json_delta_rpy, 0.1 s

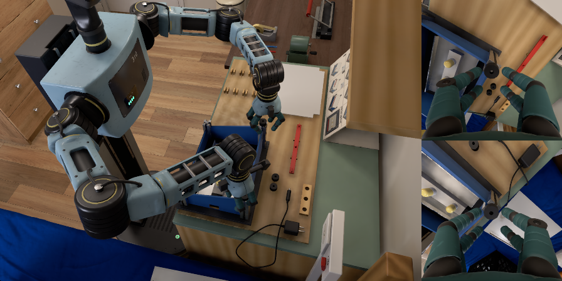R 479 -202 962, 0 0 -100, 66 -75 0, 32, tips 18 -24 131, 19 24 131, -19 24 131, -19 -24 131. L 503 74 962, 0 0 -100, 89 46 0, 32, tips 19 24 131, 19 -24 131, -19 -24 131, -19 24 131. Base. Camera 588 -615 1793, -23 56 -79, 96 27 -9

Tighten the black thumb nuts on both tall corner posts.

{"right": {"position": {"x": 3.7, "y": -0.9, "z": 0.3}, "rotation": {"roll": 0.0, "pitch": 0.0, "yaw": 11.5}, "grip": 0.28}, "left": {"position": {"x": 1.9, "y": 3.3, "z": 0.2}, "rotation": {"roll": 0.0, "pitch": -0.1, "yaw": 11.5}}}
